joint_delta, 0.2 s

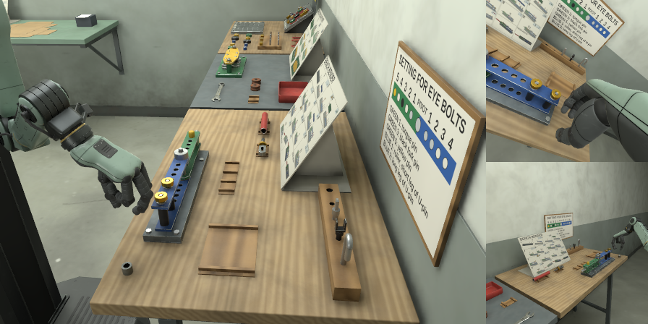R joints 41 -7 132 20 -93 -26, 420 -186 117, 0 1 -100, 99 -14 -1, 34, tips 20 30 149, 31 82 150, 8 83 150, -13 48 80. Torso joints 740. Base. Camera 750 -856 626, -10 86 -50, 99 11 -1

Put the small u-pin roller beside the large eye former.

R549534426521526446501t500500500i500501500m500500500r500500499 B500500500
